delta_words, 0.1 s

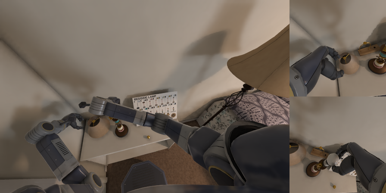R -208 548 345, 0 100 0, 2 0 100, 32, tips 15 21 124, 24 71 125, 6 66 124, -10 43 56, -22 41 51. L -416 599 267, 19 98 8, 39 0 -92, 44, tips 15 -17 124, 24 -76 126, 6 -77 126, -10 -40 66, -21 -39 59. Base. Camera 922, 0 77 64, 100 0 0

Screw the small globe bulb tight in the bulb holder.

R away 1 tipaway 0 close 15t502506500i500496500m500500500r500500500l501499501 L right 0 open 1t499500500i500500500m500500500r500500500l500500500 B500500500
